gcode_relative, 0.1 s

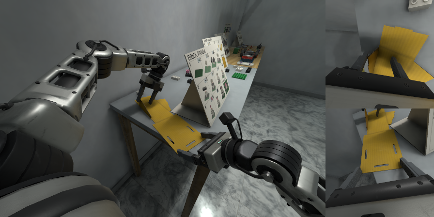R 373 127 18, 21 79 -58, 97 -25 0, 110. L 451 436 34, -48 16 -87, 82 -27 -50, 64. Base. Head 38 36. Camera 108 54 345, 64 50 -58, 61 -79 0

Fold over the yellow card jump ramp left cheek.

T2 G91 G1 X1.9 Y-0.5 Z-0.2 A0.1 B0.0 C-0.2 S66.8
